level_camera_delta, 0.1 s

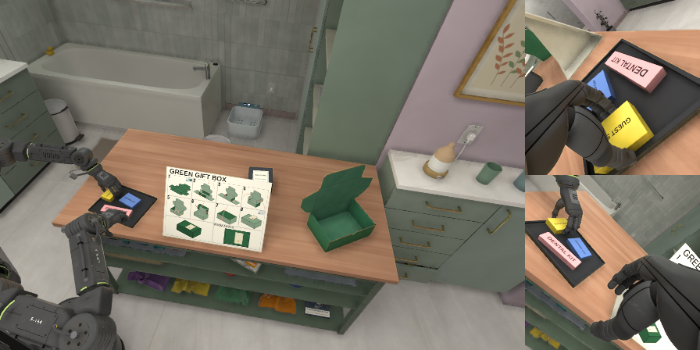R -461 902 614, 2 99 12, 13 -13 98, 47, tips 13 9 105, 17 69 106, 4 69 105, -10 69 102, -23 71 92. L -617 1050 894, 3 100 -1, -92 4 40, 46, tips 13 -6 105, 18 -64 106, 4 -65 105, -11 -65 102, -23 -62 92. Base. Camera 1074, 5 70 71, 100 -8 0

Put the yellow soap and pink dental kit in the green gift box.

R501500500500500500499t500500500i500500500m500500500r500500500 L501501500500500500485t501484499i500508499m500505499r500501500l500502500 B500500500
